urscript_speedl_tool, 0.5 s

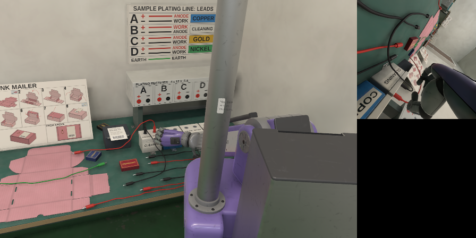R -40 701 1173, -44 12 89, -89 5 -44, 6, tips 18 30 104, 18 66 106, 6 36 87, -9 32 78, -18 32 70. Base. Camera 819, 3 47 88, 100 -5 0

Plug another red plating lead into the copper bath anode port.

speedl(in_tool([0.013, 0.070, -0.024, -0.42, -0.34, -1.11]), a=5)
rq_move(239)
set_thumb([0.000, 0.000, 0.000])
set_index([0.000, 0.000, 0.000])
set_middle([0.000, 0.000, 0.000])
set_ring([0.000, 0.000, 0.000])
set_little([0.000, 0.000, 0.000])
set_base([0.000, 0.000, 0.000])
